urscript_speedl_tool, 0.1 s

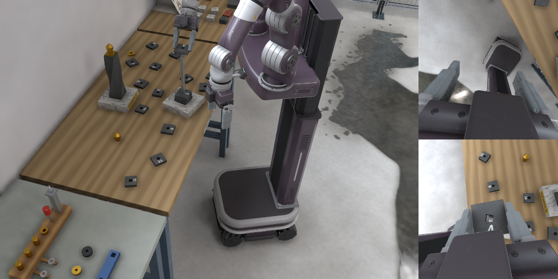R -94 914 1455, -17 75 -64, -97 0 26, 56. L 49 902 1020, -1 100 0, -43 0 90, 94. Base. Camera 1224, 1 71 71, 100 -2 0

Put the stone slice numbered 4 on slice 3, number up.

speedl(in_tool([0.012, 0.004, 0.028, 0.00, 0.00, 0.00]), a=5) # right
rq_move(126) # right
speedl(in_tool([0.000, 0.000, 0.000, 0.00, 0.00, 0.00]), a=5) # left
rq_move(0) # left
set_base([0.000, 0.000, 0.00])
